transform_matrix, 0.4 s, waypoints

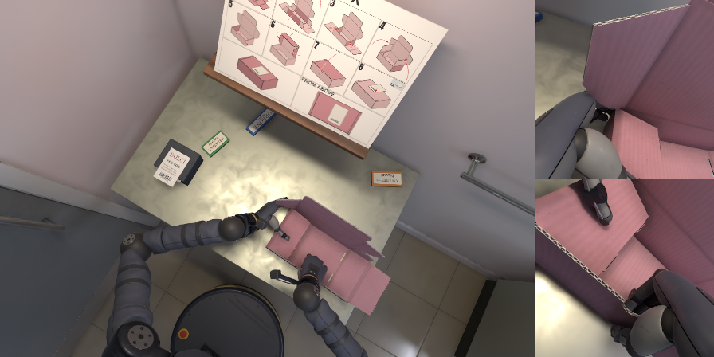R 478 -9 14, -20 -4 -98, 96 20 -20, 0, tips 16 32 124, 20 46 122, 4 45 123, -12 46 120, -28 49 110. L 571 122 69, 20 -78 -59, -90 -39 21, 96, tips 15 8 123, 21 -106 124, 4 -106 126, -13 -107 122, -28 -104 102. Base. Camera 434 114 1231, 17 13 -98, 63 -78 0
right matrix: -0.200 0.960 -0.196 0.478 0.980 0.196 -0.039 -0.009 0.001 -0.199 -0.980 0.014; gripper: 0.000; thumb: 0.016 0.032 0.124; index: 0.020 0.046 0.122; middle: 0.004 0.045 0.123; ring: -0.012 0.046 0.120; little: -0.028 0.049 0.110
left matrix: 0.392 -0.899 0.198 0.571 -0.488 -0.385 -0.783 0.122 0.780 0.210 -0.589 0.069; gripper: 0.096; thumb: 0.015 0.008 0.123; index: 0.021 -0.106 0.124; middle: 0.004 -0.106 0.126; ring: -0.013 -0.107 0.122; little: -0.028 -0.104 0.102
base: 0.000 0.000 0.000

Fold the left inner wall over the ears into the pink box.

right matrix: -0.193 0.972 -0.138 0.472 0.981 0.191 -0.025 -0.010 0.002 -0.140 -0.990 0.022; gripper: 0.018; thumb: 0.016 0.022 0.124; index: 0.020 0.063 0.124; middle: 0.004 0.061 0.124; ring: -0.012 0.060 0.121; little: -0.029 0.064 0.110
left matrix: 0.383 -0.904 0.191 0.572 -0.504 -0.378 -0.776 0.120 0.774 0.201 -0.601 0.065; thumb: 0.008 0.007 0.122; index: 0.021 -0.104 0.125; ring: -0.013 -0.107 0.121; little: -0.028 -0.104 0.103
